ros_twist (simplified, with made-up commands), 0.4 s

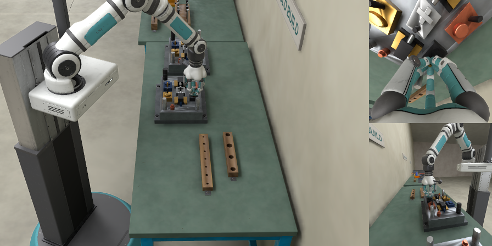R 406 472 966, -1 -3 -100, 98 18 -2, 5, tips 0 -10 146, 8 -2 148, 6 9 148, -7 9 147, -11 -3 147. Base. Camera 1019 -1078 2164, -30 71 -64, 92 40 1

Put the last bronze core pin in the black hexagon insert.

twist: {linear: {x: 0.001, y: 0.000, z: 0.038}, angular: {x: 0.00, y: 0.00, z: 0.00}}
gripper: {position: 0.017}
thumb: {thumb_x: 0.000, thumb_y: -0.020, thumb_z: 0.000}
index: {index_x: 0.022, index_y: -0.009, index_z: -0.002}
middle: {middle_x: 0.014, middle_y: 0.016, middle_z: -0.001}
ring: {ring_x: -0.013, ring_y: 0.016, ring_z: -0.001}
little: {little_x: -0.019, little_y: -0.007, little_z: -0.001}
cmd_vel: {linear: {x: 0.000, y: 0.000}, angular: {z: 0.000}}
